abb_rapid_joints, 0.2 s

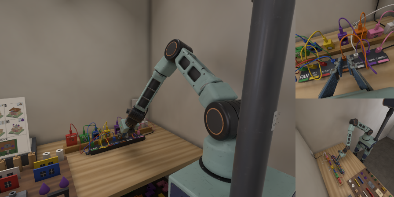R joints 20 54 27 108 32 -30 -44, 691 -3 63, 71 -5 -70, -7 -100 0, 16. Torso joints 434. Camera -192 448 518, 78 -58 -22, -59 -80 0
MoveAbsJ [20.5,53.5,27.2,107.8,32.2,-29.7,-44.4], vmax, fine, tool0;
g_MoveTo 16.0;
Set_torso [434.3];

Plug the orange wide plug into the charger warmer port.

MoveAbsJ [21.0,56.1,27.7,107.0,31.6,-30.5,-45.0], vmax, fine, tool0;
g_MoveTo 0.0;
